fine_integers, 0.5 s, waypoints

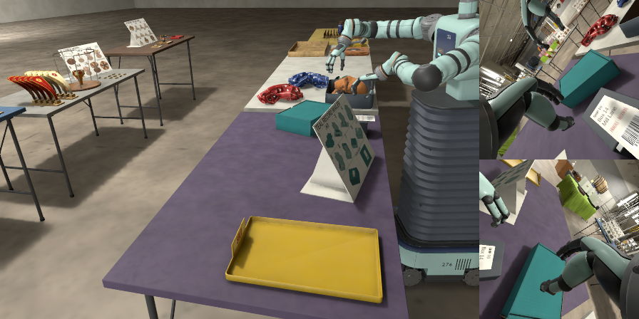R 524 -111 283, 1 -1 -100, 81 58 0, 57, tips 13 5 105, 18 74 106, 4 75 105. L 438 39 201, 24 -8 -97, -86 44 -25, 35, tips 13 -14 104, 18 -62 105, 4 -62 105. Base. Camera 834 1721 698, 9 -90 -43, -100 -7 -6
52394,-11053,28305,14321,27823,-63,5725,1284,464,10485,1784,7424,10550,381,7474,10526,43794,3910,20101,-15534,25174,-2932,3541,1298,-1437,10414,1793,-6240,10505,395,-6237,10504,0,0,0

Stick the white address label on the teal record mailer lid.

52391,-11048,28302,14314,27811,-67,5692,1272,453,10484,1835,7444,10531,385,7471,10525,36671,1842,13801,-16083,21756,-6287,2914,1300,-1684,10480,1794,-6161,10563,370,-6183,10556,19,-28,4
